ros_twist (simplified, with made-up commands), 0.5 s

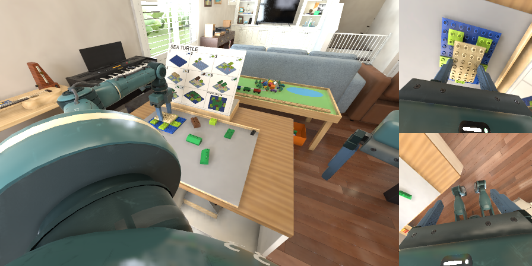R 352 -8 247, 0 0 -100, 0 -100 0, 110. L 331 661 59, 2 -1 -100, 90 43 1, 57. Base. Head 52 40. Camera 81 67 465, 47 60 -64, 79 -61 0

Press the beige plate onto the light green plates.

right_twist: {linear: {x: 0.000, y: 0.000, z: 0.000}, angular: {x: 0.00, y: 0.00, z: 0.00}}
right_gripper: {position: 0.110}
left_twist: {linear: {x: -0.002, y: -0.001, z: -0.024}, angular: {x: 0.00, y: 0.00, z: 0.00}}
left_gripper: {position: 0.047}
cmd_vel: {linear: {x: 0.000, y: 0.000}, angular: {z: 0.000}}
head: {pan: 0.00, tilt: 0.00}
